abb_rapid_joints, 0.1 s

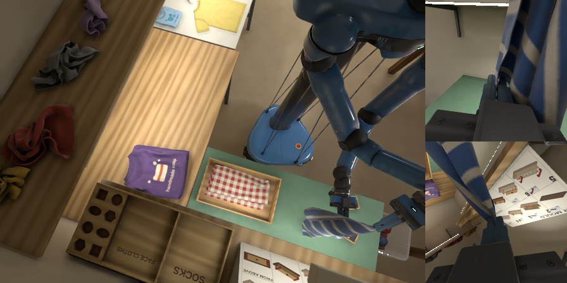R joints -38 52 79 -77 -109 -103, 642 -39 600, 49 -79 -37, 86 35 38, 3. L joints -29 8 85 -75 -27 68, 655 2 307, 100 -7 -7, -7 -99 -13, 7. Torso joints 834. Base. Camera 587 -571 1398, -27 0 -96, -2 100 0
T_ROB_R: MoveAbsJ [-38.0,52.1,78.7,-76.8,-108.6,-103.4], vmax, fine, tool0;
T_ROB_R: g_MoveTo 3.0;
T_ROB_L: MoveAbsJ [-29.4,7.8,85.2,-75.2,-26.5,67.7], vmax, fine, tool0;
T_ROB_L: g_MoveTo 6.9;
Set_torso [833.7];
Set_base [0.0,0.0,0.0];

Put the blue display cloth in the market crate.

T_ROB_R: g_MoveTo 5.1;
T_ROB_L: MoveAbsJ [-29.7,7.9,85.0,-75.4,-26.8,68.0], vmax, fine, tool0;
T_ROB_L: g_MoveTo 1.9;
Set_base [-0.2,0.0,0.0];
